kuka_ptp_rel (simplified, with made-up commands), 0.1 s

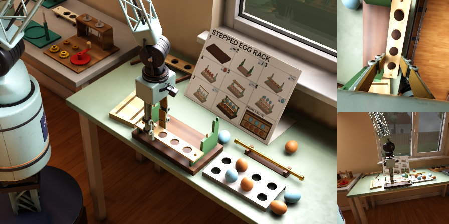R joints 25 31 129 0 19 27, 554 -249 70, 1 0 -100, -79 -61 0, 55. Torso joints 55. Base. Camera 320 -1686 1390, 14 75 -65, 98 -18 1

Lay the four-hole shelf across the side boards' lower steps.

PTP_REL {A1 -0.07, A2 0.00, A3 0.00, A4 -0.21, A5 -0.14, A6 0.44}
GRIP(45.1)
